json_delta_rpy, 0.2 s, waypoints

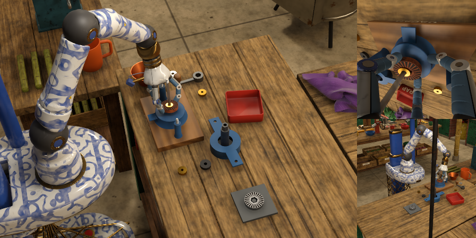R 439 152 871, 11 -32 -94, 49 84 -23, 56, tips 0 -39 146, 28 16 145, -30 21 146. Base. Camera 178 -1192 2295, 15 66 -74, 96 -28 -5

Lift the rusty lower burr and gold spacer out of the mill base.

{"arm": {"position": {"x": -0.5, "y": -3.1, "z": 4.9}, "rotation": {"roll": 1.6, "pitch": -3.1, "yaw": 1.5}, "grip": 0.29, "thumb": {"thumb_x": 0.0, "thumb_y": 16.6, "thumb_z": -4.2}, "index": {"index_x": -13.8, "index_y": -7.8, "index_z": -4.9}, "middle": {"middle_x": 13.0, "middle_y": -19.1, "middle_z": -6.0}}, "base": {"forward": 0.0, "left": -0.1, "turn_left": 0.0}}
